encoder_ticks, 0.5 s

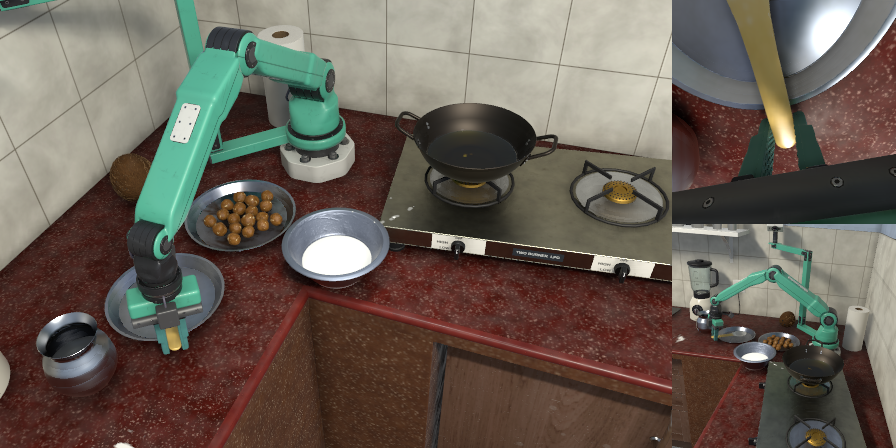R joints 46 51 73 51 -42, 421 -432 28, 7 -7 -100, 6 100 -7, 21. Camera 1169 -407 867, -71 27 -65, 39 92 -5
2568,2630,2873,2626,1566,21

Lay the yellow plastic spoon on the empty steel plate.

2569,2598,2866,2665,1571,46
